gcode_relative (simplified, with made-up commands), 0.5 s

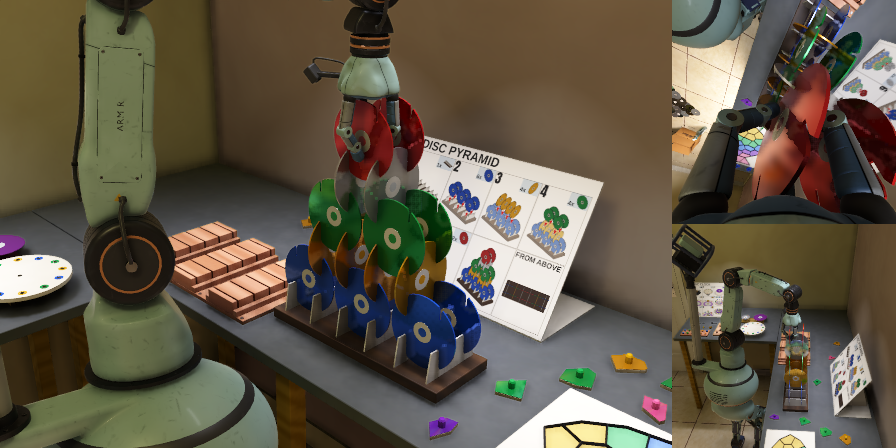R -54 -378 350, 0 2 -100, 20 -98 -2, 7, tips 0 -14 146, 10 6 145, -8 6 145. Base. Camera -989 232 687, 79 -47 -38, -51 -86 1

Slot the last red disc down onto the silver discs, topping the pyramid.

G91 G1 X0.7 Y1.9 Z81.6 A-1.5 B0.6 C0.5 S14.9
M100 (thumb) 0.0 1.6 0.0
M100 (index) -0.5 -0.4 0.8
M100 (middle) 0.1 -0.3 0.7
